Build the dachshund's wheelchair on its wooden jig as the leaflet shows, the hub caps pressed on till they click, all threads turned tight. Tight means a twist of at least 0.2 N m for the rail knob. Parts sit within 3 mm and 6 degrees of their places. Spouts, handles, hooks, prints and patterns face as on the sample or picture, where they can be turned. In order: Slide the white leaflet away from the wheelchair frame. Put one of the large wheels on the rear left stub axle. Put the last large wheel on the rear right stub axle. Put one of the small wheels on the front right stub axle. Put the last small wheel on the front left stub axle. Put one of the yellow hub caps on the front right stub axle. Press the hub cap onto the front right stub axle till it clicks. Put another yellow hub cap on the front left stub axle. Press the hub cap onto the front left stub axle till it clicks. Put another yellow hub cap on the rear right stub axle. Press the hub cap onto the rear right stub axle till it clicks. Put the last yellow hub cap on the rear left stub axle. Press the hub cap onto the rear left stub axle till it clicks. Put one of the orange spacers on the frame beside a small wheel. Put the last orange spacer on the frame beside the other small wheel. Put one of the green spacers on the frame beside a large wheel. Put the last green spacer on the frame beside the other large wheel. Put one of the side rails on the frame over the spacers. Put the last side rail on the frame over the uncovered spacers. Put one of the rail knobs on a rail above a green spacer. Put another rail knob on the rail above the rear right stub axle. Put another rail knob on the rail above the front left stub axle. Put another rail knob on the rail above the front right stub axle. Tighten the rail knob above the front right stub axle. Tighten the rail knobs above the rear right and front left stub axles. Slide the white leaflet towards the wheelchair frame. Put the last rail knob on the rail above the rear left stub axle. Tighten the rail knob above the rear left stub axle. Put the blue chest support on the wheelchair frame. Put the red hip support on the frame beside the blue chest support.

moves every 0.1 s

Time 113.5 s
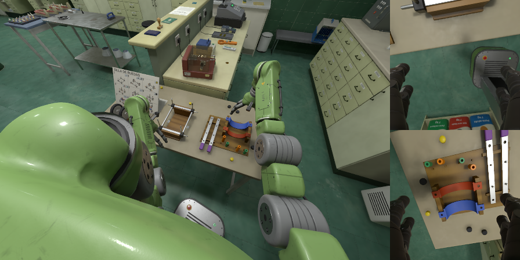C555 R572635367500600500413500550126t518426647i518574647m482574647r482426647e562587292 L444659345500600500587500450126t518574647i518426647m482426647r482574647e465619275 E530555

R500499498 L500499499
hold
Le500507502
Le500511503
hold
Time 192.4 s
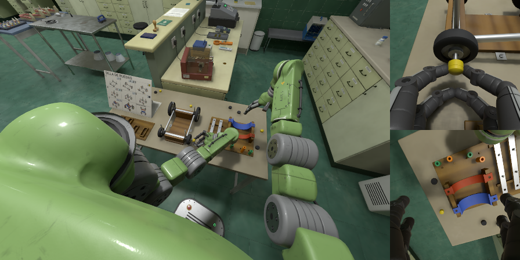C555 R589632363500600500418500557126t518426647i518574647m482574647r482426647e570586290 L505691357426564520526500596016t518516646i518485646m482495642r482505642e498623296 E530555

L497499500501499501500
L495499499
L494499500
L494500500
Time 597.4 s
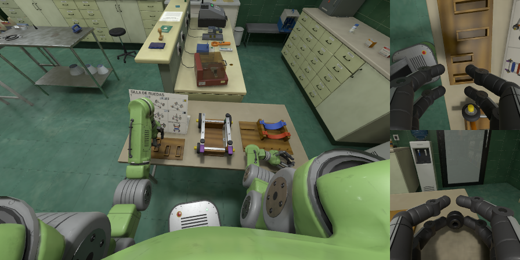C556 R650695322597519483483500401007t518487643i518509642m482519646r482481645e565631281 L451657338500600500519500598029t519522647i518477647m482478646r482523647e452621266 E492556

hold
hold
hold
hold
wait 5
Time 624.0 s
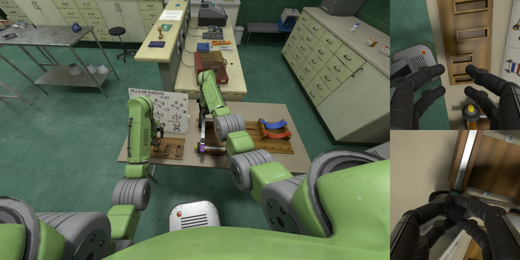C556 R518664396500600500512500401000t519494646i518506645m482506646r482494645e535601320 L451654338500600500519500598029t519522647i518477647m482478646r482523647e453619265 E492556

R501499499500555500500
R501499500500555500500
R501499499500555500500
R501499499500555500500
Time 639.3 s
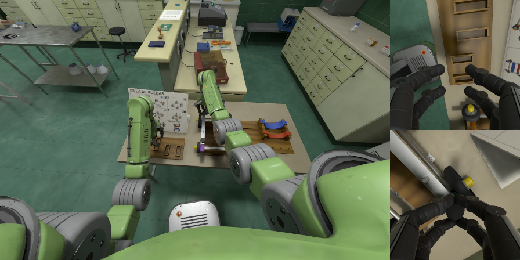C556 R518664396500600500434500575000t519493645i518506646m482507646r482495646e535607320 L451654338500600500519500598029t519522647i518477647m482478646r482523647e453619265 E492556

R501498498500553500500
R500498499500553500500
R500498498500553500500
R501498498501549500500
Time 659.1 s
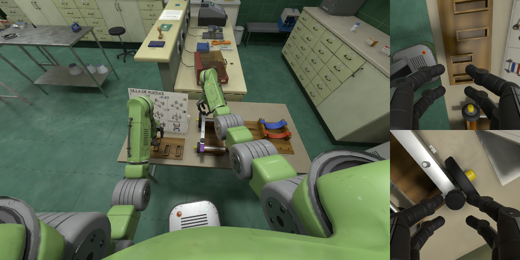C556 R521664399500600499423501564032t519476647i518524647m482524647r482476647e536604323 L451654338500600500519500598029t519522647i518477647m482478646r482523647e453619265 E492556

Rt500510500i500490500m500490500r500511500
Rt500503499i500496499m500496499r500505499
Rt500509496i500486495m500487495r500513495
Rt500518491i500473487m500477488r500523488
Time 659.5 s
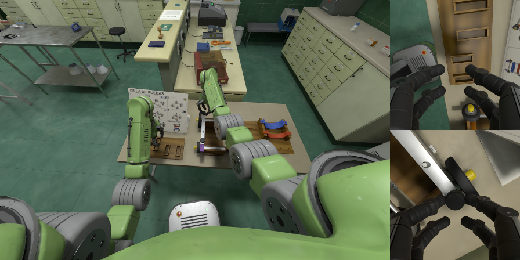C556 R521664399500600499423501564023t519481646i518520646m482513644r482488644e536604323 L451654338500600500519500598029t519522647i518477647m482478646r482523647e453619265 E492556

Rt500524489i500465482m500470484r500529484
R501498498500503500500m500479489r500520488
R501498498500510500500t500525489i500465482m500481490r500519490
R502498497501516500500
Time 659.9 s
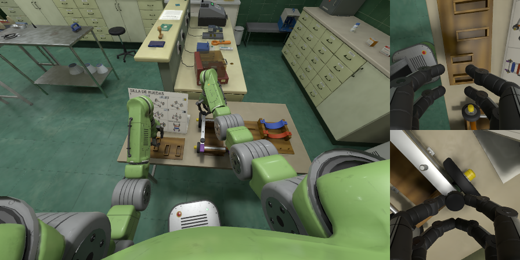C556 R521665398500600499430501571021t519482646i518519646m482505641r482495641e536604323 L451654338500600500519500598029t519522647i518477647m482478646r482523647e453619265 E492556

R503498497501519500500
R503498497500519500500
R504498497500519500500
R505498498500519500500
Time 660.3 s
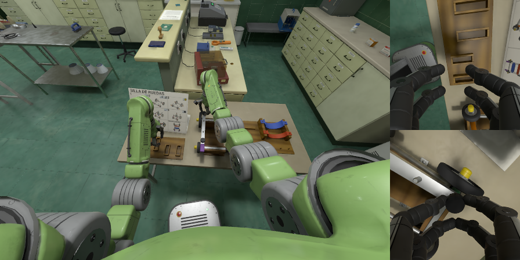C556 R521665397500600499452501588020t518483646i518519646m482505641r482495641e537606322 L451654338500600500519500598029t519522647i518477647m482478646r482523647e453619265 E492556

R505498498501520500500
R505498497501520500500
R503498496500519500500
R503498496500519500500
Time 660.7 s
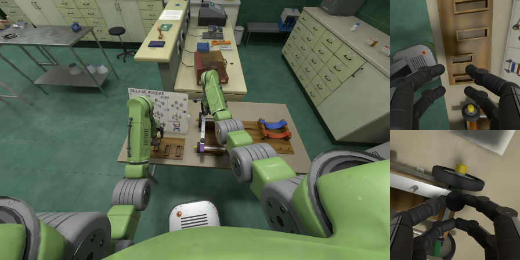C556 R522665396500600500478500597020t518483646i518519646m482505641r482495641e537608320 L451654338500600500519500598029t519522647i518477647m482478646r482523647e453619265 E492556

R502498496500520500500
R502498496500517500500
R501498497500509500500
hold
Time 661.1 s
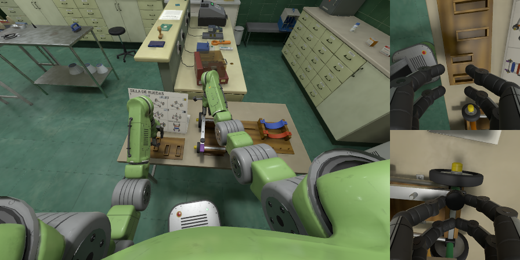C556 R522665395500600500495500600021t517483646i518519646m482505641r482495641e537609320 L451654338500600500519500598029t519522647i518477647m482478646r482523647e453619265 E492556

hold
Rt501515494i499477491m500488494r500512494
Rt500503499i500496499m500498499r500502499
Rt500499500i500501500m500501500r500499500
Rt501499500i500501500m500501500r500499500
Rt501498500i500501500m500501500r500499500
Rt500498500i500501500m500502500r500498500
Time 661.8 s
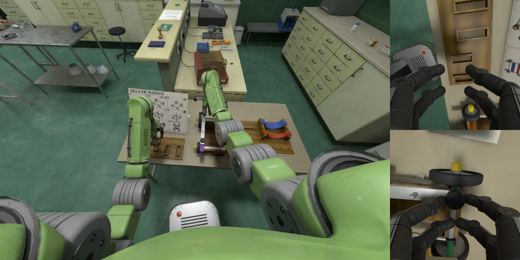C556 R522664395500600500496500600027t517479647i518522647m482508642r482493642e537609320 L451654338500600500519500598029t519522647i518477647m482478646r482523647e453619265 E492556

Rt500493500i500506500m500511502r500488502
Rt501494500i500507499m500514503r500485503
Rt501496500i500504500m500514504r500486504
Ri500500499m500509503r500491503
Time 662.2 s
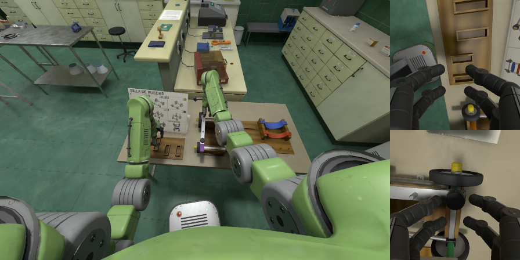C556 R522664395500600500496500600038t518473647i518528647m482522645r482478646e537609320 L451654338500600500519500598029t519522647i518477647m482478646r482523647e453619265 E492556

Rt501500500i500498500m500506502r500495501
Rr500497500
Rr500498500
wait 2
R500487498e500490501
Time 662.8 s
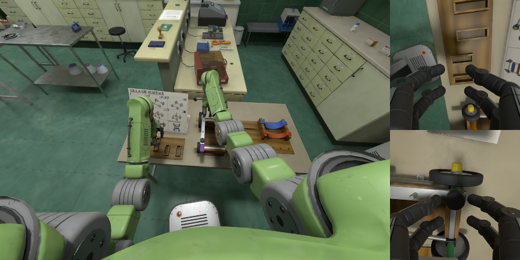C556 R522664395500600500496500600037t519473647i518526646m482526646r482474646e537609320 L451654338500600500519500598029t519522647i518477647m482478646r482523647e453619265 E492556

R500474498
R500463499
R501460498
R500465499
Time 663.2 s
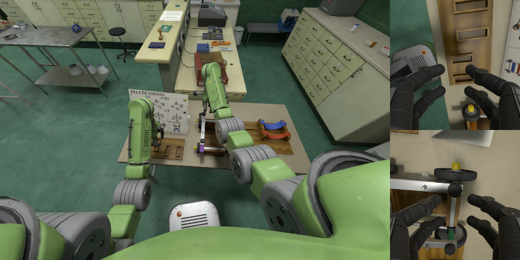C556 R522652396500600500496500600037t519473647i518526646m482526646r482474646e537605321 L451656338500600500519500598029t519522647i518477647m482478646r482523647e453620265 E492556

R500478498
R500489498
hold
hold
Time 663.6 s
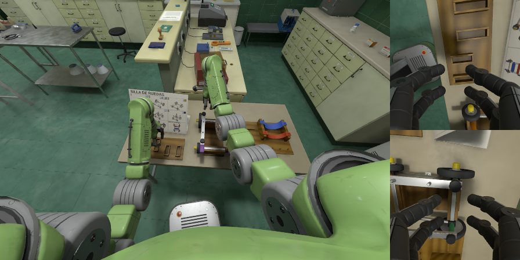C556 R522646395500600500496500600037t519473647i518526646m482526646r482474646e537603322 L451656338500600500519500598029t519522647i518477647m482478646r482523647e453620265 E492556

hold
B503493501
B508480503
B514467505
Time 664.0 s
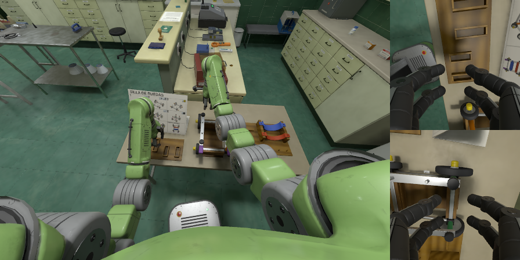C556 R523645396501600500496500600037t519473647i518526646m482526646r482474646e539603323 L453656339501600501519499598029t519522647i518477647m482478646r482523647e454620266 E492556

B519457506
R508502503 B522450506
B522447506
B521450506
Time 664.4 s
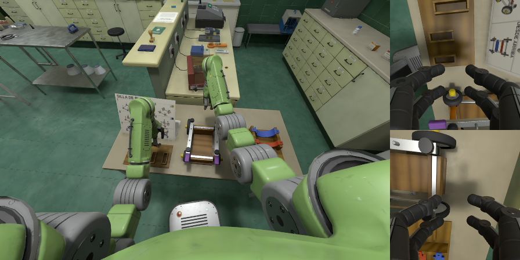C556 R522647395500600499496501600037t519473647i518526646m482526646r482474646e533602320 L451656337500600500519500598029t519522647i518477647m482478646r482523647e449620263 E492556

B519457506
B514467505
B509480503
B503493501
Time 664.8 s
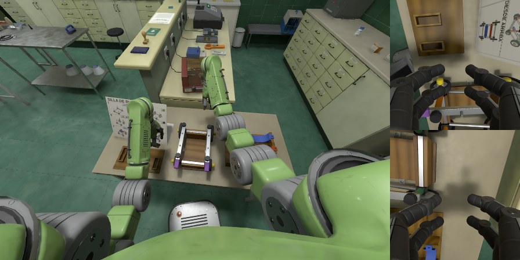C556 R521646395500600499496501600037t519473647i518526646m482526646r482474646e534603320 L450656337500600500519500598029t519522647i518477647m482478646r482523647e450620263 E492556

hold
hold
hold
hold
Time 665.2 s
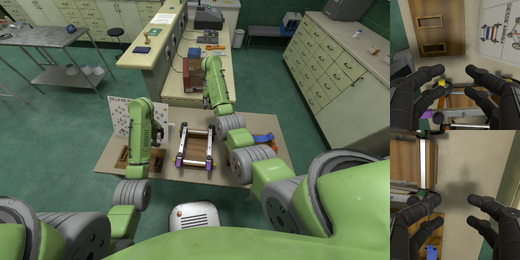C556 R522646396500600500496500600037t519473647i518526646m482526646r482474646e538603323 L452656338501600500519499598029t519522647i518477647m482478646r482523647e454620266 E492556

hold
hold
hold
hold
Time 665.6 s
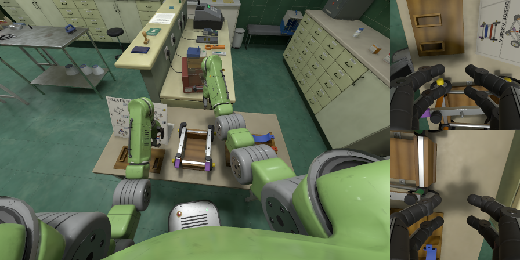C556 R522646395500600499496501600037t519473647i518526646m482526646r482474646e536603322 L451656337500600500519500598029t519522647i518477647m482478646r482523647e452620264 E492556

hold
R511503494t500497500i500504500m500504500r500496500
R525509490500501500500t500491500i500509500m500510500r500491500
R538514487500502500500t500487500i500513500m500513500r500487500
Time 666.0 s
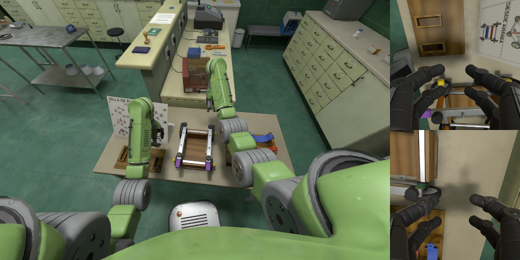C556 R529649393500600500497500600048t519468647i518531646m482531647r482469646e540606320 L452656338500600500519500598029t519522647i518477647m482478646r482523647e453620265 E492556

R545517484500502500500
R548518482500502500500t500495500
R548517482500502500500
R548516482500502500500
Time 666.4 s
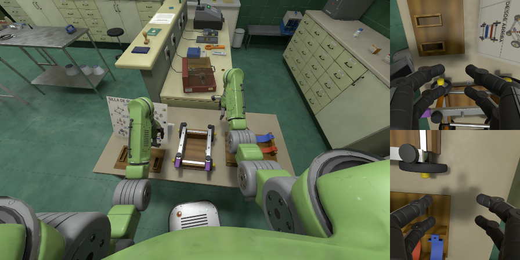C556 R550657386499600500500500600062t519461647i518539646m482539646r482461646e549615313 L451656338500600500519500598029t519522647i518477647m482478646r482523647e452620265 E492556

R547517482500502499500
R548517483500502499500
R548517483499502500500
R548516483499502500500
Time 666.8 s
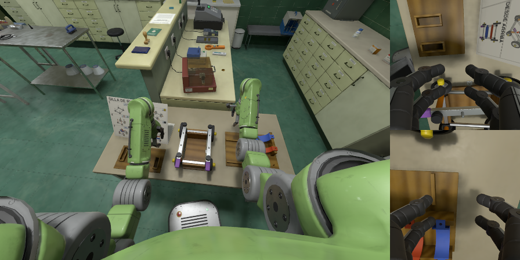C556 R572665379499600500503500600063t519461647i518539646m482539646r482461646e559622306 L451656338500600500519500598029t519522647i518477647m482478646r482523647e452620265 E492556

R548515483500503499500
R548516482
R548516482500502499500
R547515482500502500500
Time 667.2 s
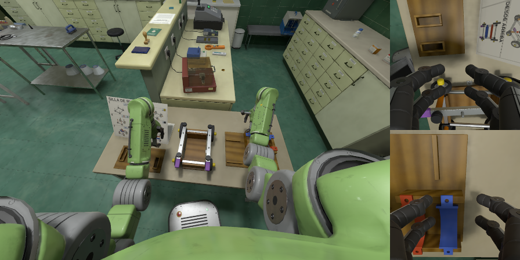C556 R593672372500600500507500600063t519461647i518539646m482539646r482461646e567625301 L451656338500600500519500598029t519522647i518477647m482478646r482523647e452620265 E492556

R547516483500502500500
R544517484501502499500
R537518486
R523517490500501499500
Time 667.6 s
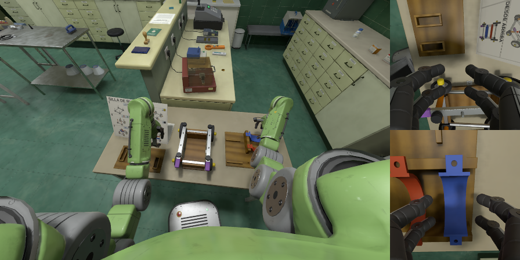C556 R611680366500600500509500600063t519461647i518539646m482539646r482461646e574626298 L451656338500600500519500598029t519522647i518477647m482478646r482523647e452620265 E492556

R511514495
R503507498
hold
hold
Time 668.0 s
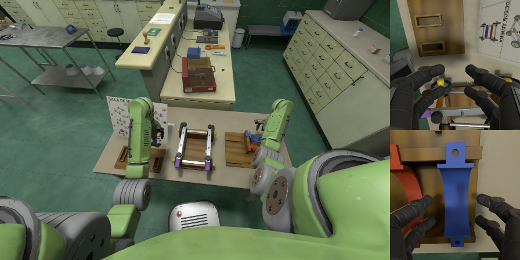C556 R613683366500600500510500600063t519461647i518539646m482539646r482461646e576626298 L451656338500600500519500598029t519522647i518477647m482478646r482523647e452620265 E492556

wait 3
R499499499
hold
hold
R499510500
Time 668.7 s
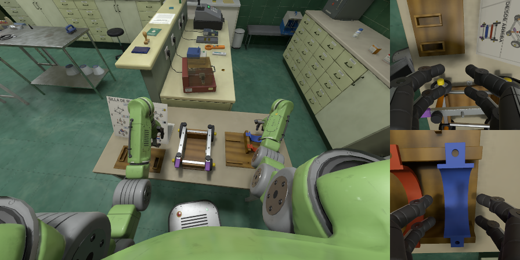C556 R613684366500600500510500600063t519461647i518539646m482539646r482461646e576627298 L451656338500600500519500598029t519522647i518477647m482478646r482523647e452620265 E492556

R499522501
R499528501
R499529500
R499522499
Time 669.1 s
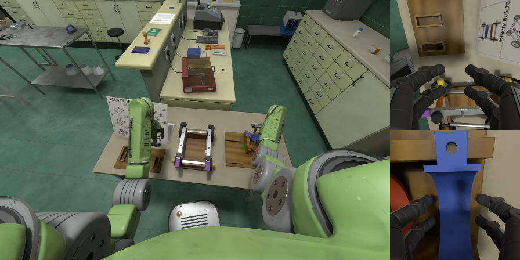C556 R612697366500600499510501600063t519461647i518539646m482539646r482461646e576627299 L451656338500600500519500598029t519522647i518477647m482478646r482523647e452620265 E492556

R499513498501500500500
R499504499
hold
hold
Rt500503500i500497500m500497500r500503500
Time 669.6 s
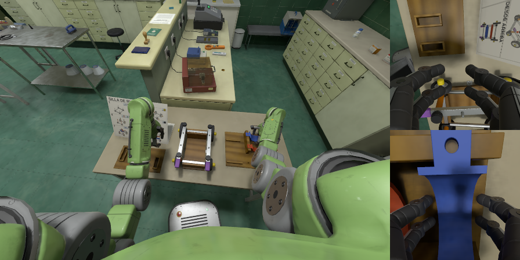C556 R612699367500600500510500600063t519461647i518539646m482539646r482461646e576627299 L451656338500600500519500598029t519522647i518477647m482478646r482523647e452620265 E492556

Rt500509500i500492500m500492500r500508500
Rt500505500i500496500m500496500r500504500
Rt500506499i500491499m500491499r500509499
Rt500502500i500498500m500498500r500502500
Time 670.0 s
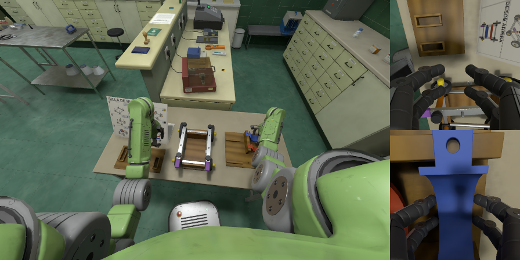C556 R612699366500600500510500600049t519468646i518533646m482532646r482468646e576627298 L451656338500600500519500598029t519522647i518477647m482478646r482523647e452620265 E492556

Rt500505500i500495500m500495500r500504500
Rt500507499i500492499m500491499r500509499
Rt500513496i500481495m500480495r500519495
Rt500519494i500472491m500472491r500527491
Rr500526492
R500499499
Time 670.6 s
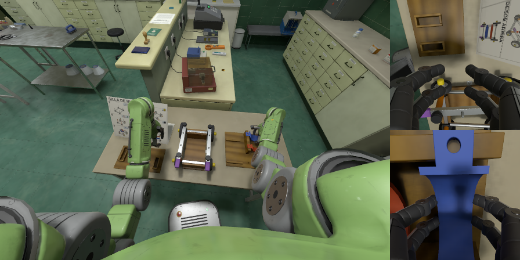C556 R612699367500600500510500600045t519470646i518531646m482531646r482469646e576627298 L451656338500600500519500598029t519522647i518477647m482478646r482523647e452620265 E492556

hold
R499499498
hold
R499499499
R499497499
